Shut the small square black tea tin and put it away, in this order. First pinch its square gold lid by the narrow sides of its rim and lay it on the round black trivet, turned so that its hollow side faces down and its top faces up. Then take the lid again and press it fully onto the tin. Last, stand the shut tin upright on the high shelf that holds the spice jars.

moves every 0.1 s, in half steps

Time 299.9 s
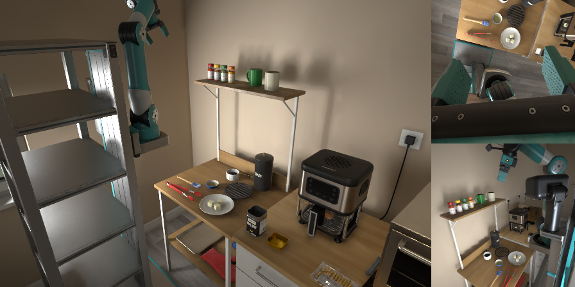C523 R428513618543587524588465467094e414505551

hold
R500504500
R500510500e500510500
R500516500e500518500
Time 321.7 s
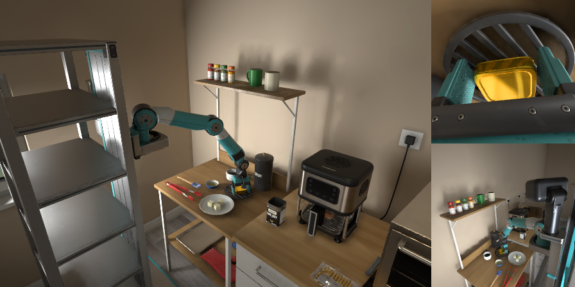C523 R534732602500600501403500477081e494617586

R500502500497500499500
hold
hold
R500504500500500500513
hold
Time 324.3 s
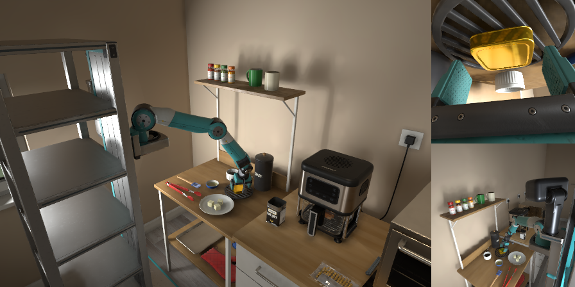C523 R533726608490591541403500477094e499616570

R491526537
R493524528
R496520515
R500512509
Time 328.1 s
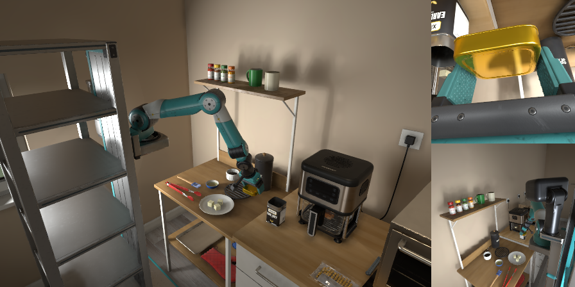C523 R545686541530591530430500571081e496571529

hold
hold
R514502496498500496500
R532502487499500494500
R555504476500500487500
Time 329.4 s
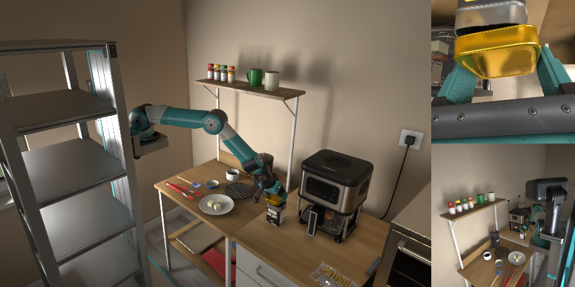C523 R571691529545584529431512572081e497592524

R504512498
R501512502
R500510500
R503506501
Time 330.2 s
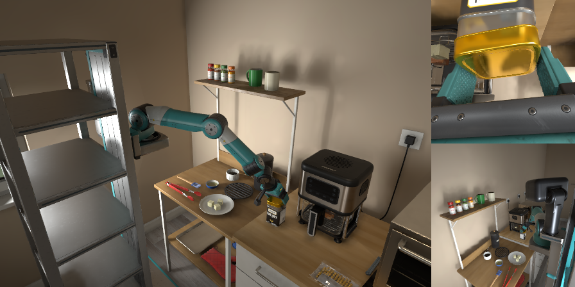C523 R573694529545584529431512572081e498597525

R504506500500500513500
R503510501500500518500
R500508500500500520500
R500508500501500515500
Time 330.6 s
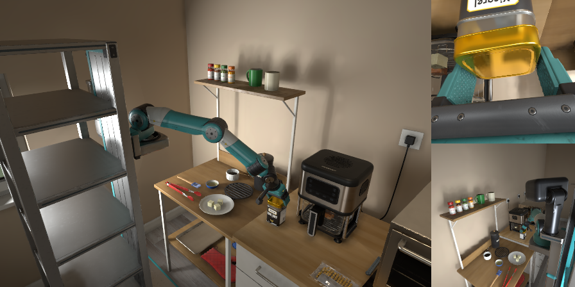C523 R574695529535589529430504572081e498603526

R499504498501500511500
hold
R498502501499500503500
hold
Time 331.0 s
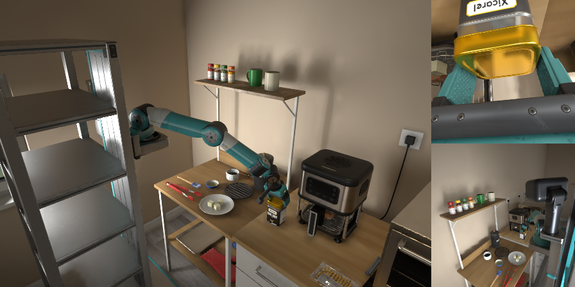C523 R574696529530591529430500572081e497606526

R500500500
hold
R498506501
R498514501
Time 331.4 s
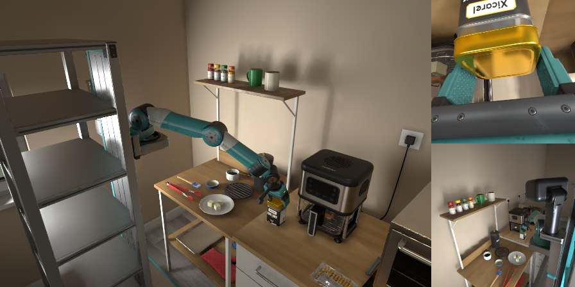C523 R574697529530591529430500572081e497606526

R498518501
R497518499
R497520499
R497526499
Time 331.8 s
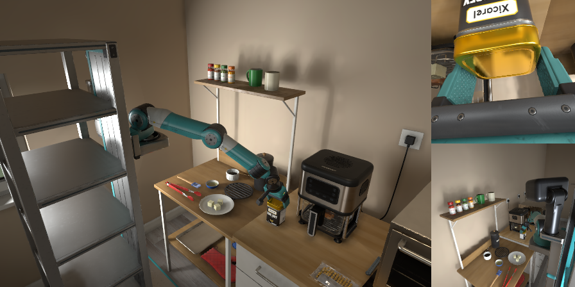C523 R574698529530591529430500572081e497609526

R498534501
R497538499
hold
R496536500
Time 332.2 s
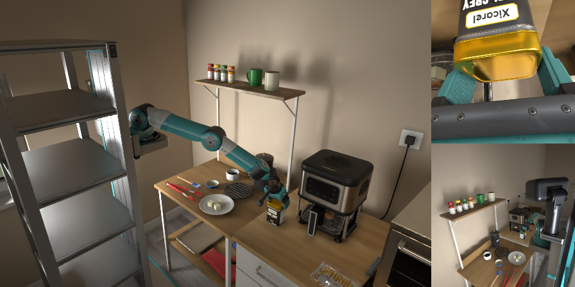C523 R574699529530591529430500571081e496612526

hold
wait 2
R496524502
R496516502
R496506502
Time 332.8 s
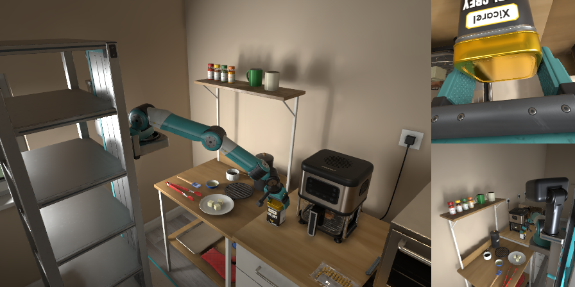C523 R574700529531591529430500572081e497612526

R496496500
R496488500
R500484500
R503486501
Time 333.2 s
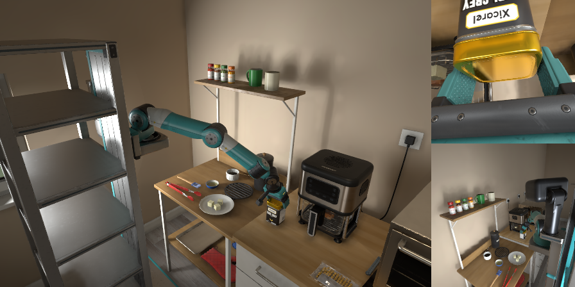C523 R574698529530591529430500572081e497608526

hold
hold
hold
R495484504
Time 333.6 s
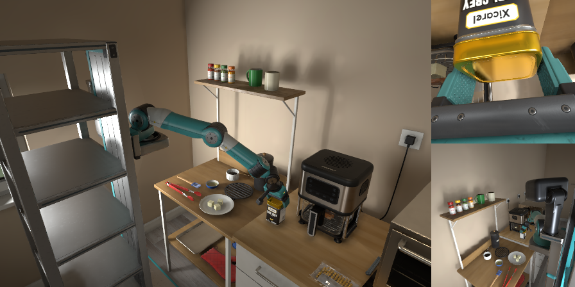C523 R574698529530591529430500572081e497607526

R490466511
R483436521
R474418530
R468404539
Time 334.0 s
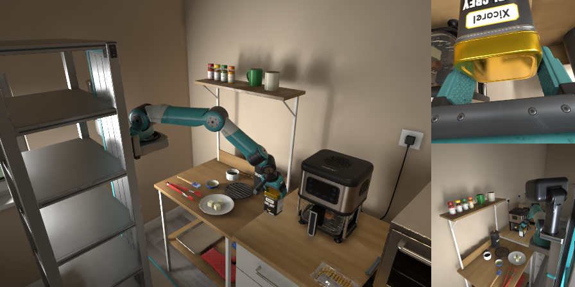C523 R570684534531591529430501572081e499590528

R464402546
R463402548
R462402551
R462404551
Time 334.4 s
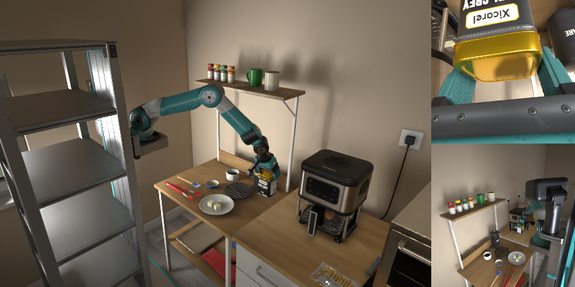C523 R562664544531591529430501572081e495565534

R460404552
R462408551
R462406555
R462406555
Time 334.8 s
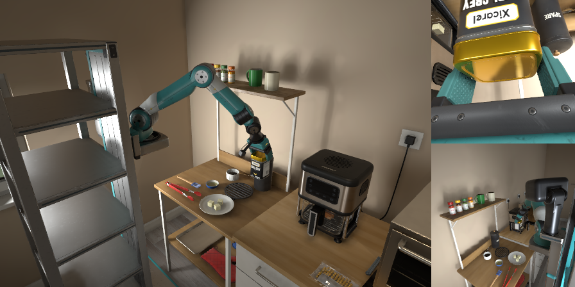C523 R555647553531591529431501572081e487546541

R461408554
R462408555
R462408555
R462410555
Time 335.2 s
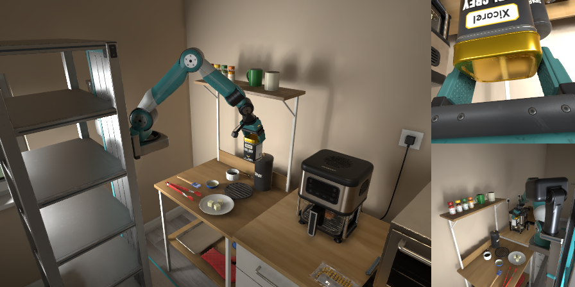C523 R546626566530591529430501572081e475531549

R460410556
R461410558
R461412558
R462408560
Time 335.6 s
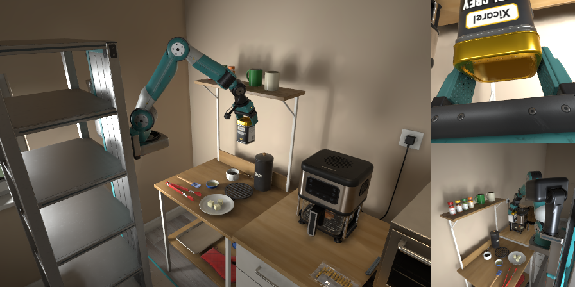C523 R538608578530591529430501572081e461520555

R462412560
R462414560500502500500
R461414563
R463416562
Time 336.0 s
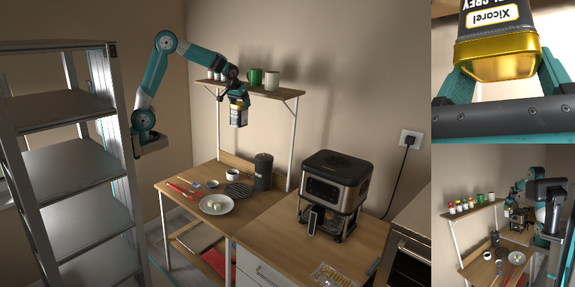C523 R531592589531591528431501573081e447514559

R462412564
R462416564
R462418566
R462418571
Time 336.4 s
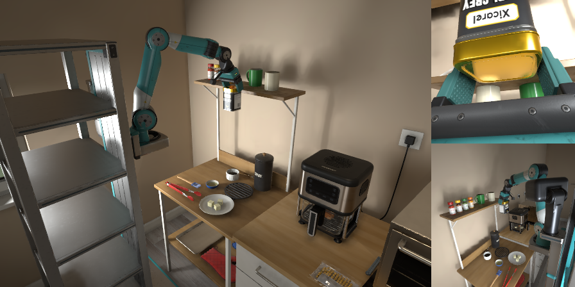C523 R522573604531591528431501573081e437510561

R464422570
R465422576502500499500
R466430578
R470436582
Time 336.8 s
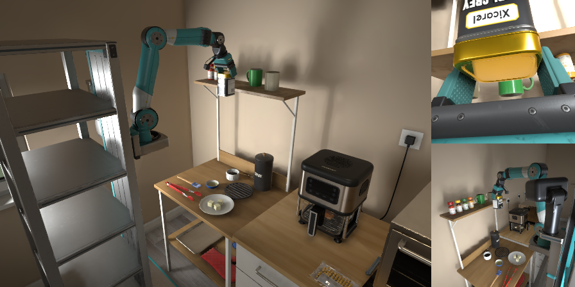C523 R515557620531591528431501573081e433510564

R477448584
R496464581
R512476574
R534490564
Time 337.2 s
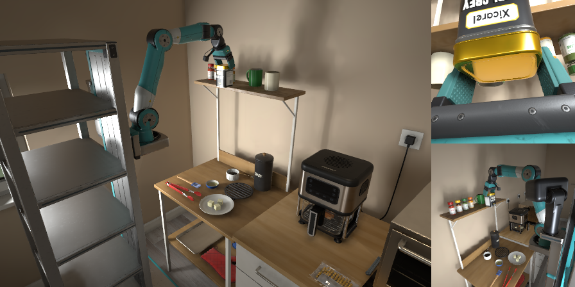C523 R515550636531591528431500573081e438512572

R546496556
R555502552
R554502550
R552502549
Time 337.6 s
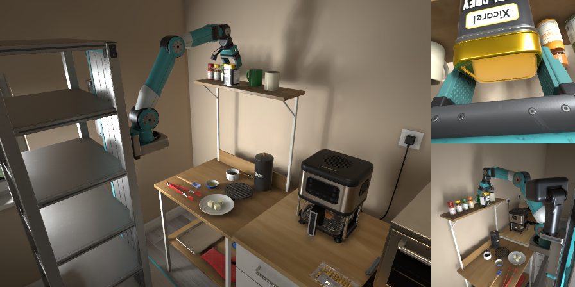C523 R524551645531591528431500573081e450519582

R547504544
R536506534
R524514522
R510518511
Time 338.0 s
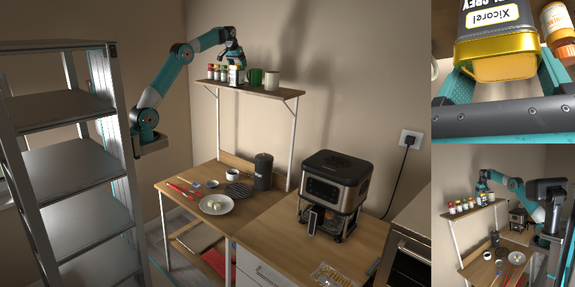C523 R532553653531591529431500573081e459528590

R504520503
R499516498
R498510496
hold
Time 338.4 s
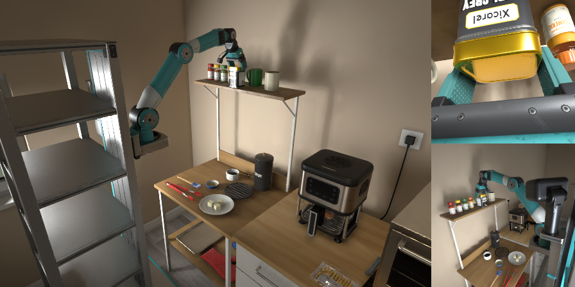C523 R533555653531590529431501573081e459527590

hold
R500508500
R500508500499500503513
hold
hold
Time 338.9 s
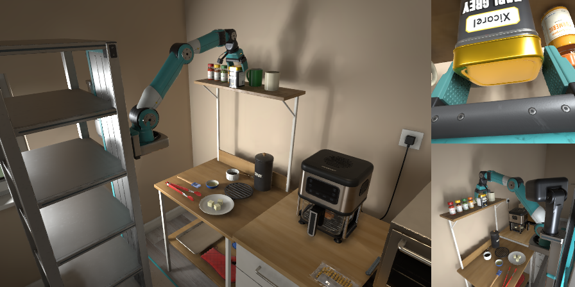C523 R533556653530591529431500573094e459528590

hold
R499498498
R496496495
R489490490
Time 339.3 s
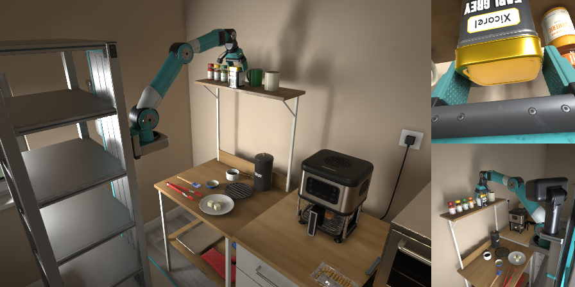C523 R532556652530591529431500573094e459527589

R478486482
R469482471501500497500
R455480457503500496500
R444482447505500496500
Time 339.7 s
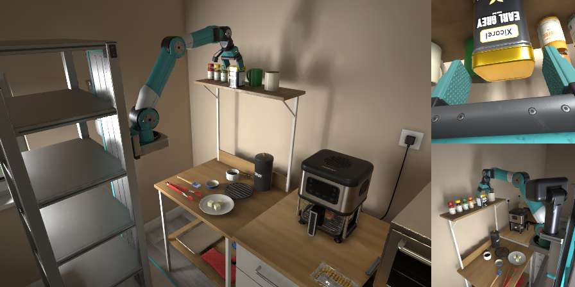C523 R525552646532590530431500573094e451520583

R437486441505500496500
R434488438505500496500
R434488438506500493500
R441490444506500493500
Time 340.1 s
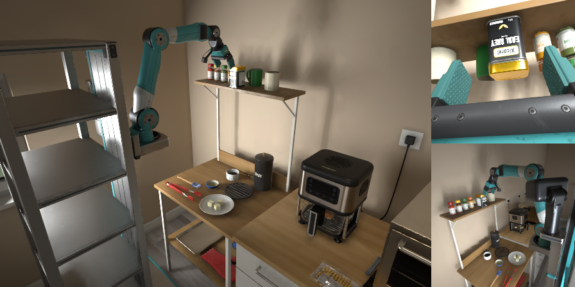C523 R511550633536587534431500573094e434511569

R453494456
R470496470502500499500
R487498486
hold
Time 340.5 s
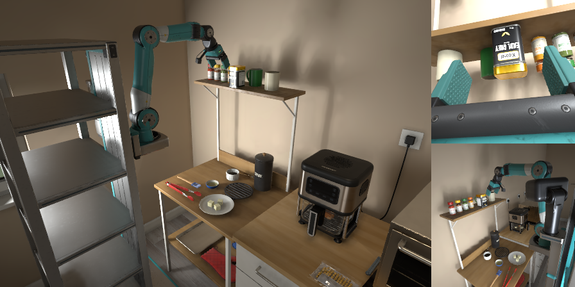C523 R506549628538586535431500573094e425508562

hold
hold
hold
hold
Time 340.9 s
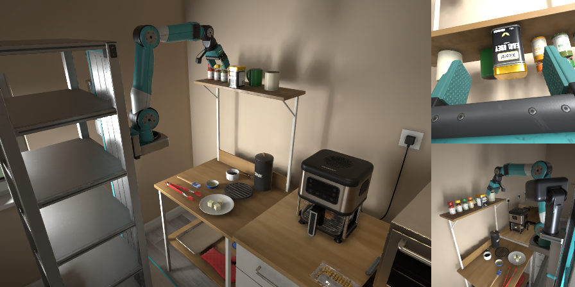C523 R506549628537586535431500573094e426508562

hold
hold
hold
hold
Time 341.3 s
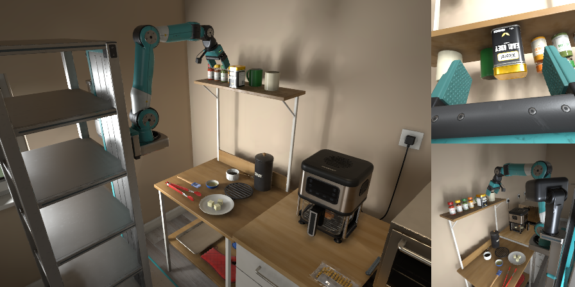C523 R506549628537586535431500573094e426508562

done
